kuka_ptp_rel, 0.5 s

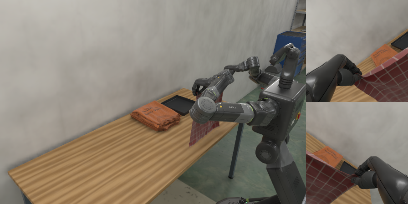R joints 80 40 -46 139 48 -115 69, 401 -152 425, 36 0 -93, 93 0 36, 0, tips 18 40 125, 21 53 126, 6 50 126, -13 47 122, -27 49 109. L joints 107 59 -76 140 60 -91 77, 402 189 424, 35 0 -94, -94 1 -35, 0, tips 15 -45 124, 21 -53 126, 2 -48 126, -13 -47 122, -28 -49 110. Torso joints 364. Base. Camera -275 1353 992, 60 -68 -43, -74 -67 2

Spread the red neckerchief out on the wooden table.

R: PTP_REL {A1 0.39, A2 4.43, A3 -9.57, A4 -3.93, A5 -3.58, A6 10.75, A7 0.98}
L: PTP_REL {A1 -5.07, A2 -0.82, A3 -3.74, A4 -3.86, A5 -6.88, A6 4.63, A7 -1.04}
